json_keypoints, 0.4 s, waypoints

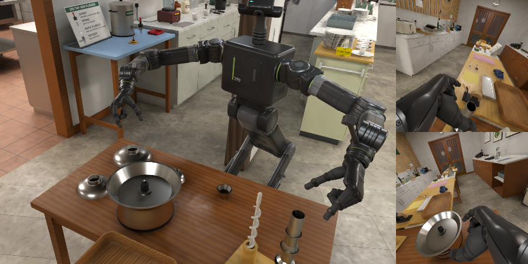R 630 -123 274, 7 76 -65, 100 -9 0, 49, tips 15 3 125, 15 91 125, 7 44 74, -10 40 66, -21 39 59. L 598 594 329, 58 -50 -64, -65 -76 0, 62, tips 15 5 125, 15 -101 125, 6 -44 75, -10 -40 67, -21 -39 60. Base. Camera 1257 768 856, -65 -57 -50, -68 73 5
{"right": {"points": [622.5, -214.4, 351.5, 595.7, -120.1, 274.1, 664.9, -126.1, 274.0], "thumb": [15.1, 2.9, 124.6], "index": [15.1, 90.8, 125.3], "middle": [6.6, 43.9, 73.8], "ring": [-9.8, 40.3, 66.3], "little": [-21.0, 38.7, 59.3]}, "left": {"points": [528.1, 654.1, 405.5, 571.4, 562.7, 328.8, 624.9, 625.5, 328.6], "thumb": [15.3, 5.0, 124.6], "index": [15.2, -101.3, 125.1], "middle": [5.8, -43.5, 74.8], "ring": [-9.7, -39.9, 66.5], "little": [-21.0, -38.6, 60.1]}, "base": [0.0, 0.0, 0.000]}

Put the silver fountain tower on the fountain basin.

{"right": {"points": [622.5, -214.1, 351.5, 595.8, -119.8, 274.0, 664.8, -125.8, 274.0], "thumb": [15.4, 3.8, 124.6], "index": [15.1, 91.0, 125.3], "middle": [6.6, 43.9, 74.6], "ring": [-9.8, 40.1, 66.6], "little": [-21.6, 38.7, 59.1]}, "left": {"points": [547.8, 635.9, 358.2, 599.4, 554.5, 281.0, 637.1, 599.3, 281.1], "thumb": [15.4, -11.3, 124.3], "index": [15.2, -83.8, 125.7], "middle": [5.8, -43.5, 74.7], "ring": [-9.7, -40.0, 66.3], "little": [-21.2, -38.6, 59.4]}, "base": [0.0, 0.1, 0.000]}
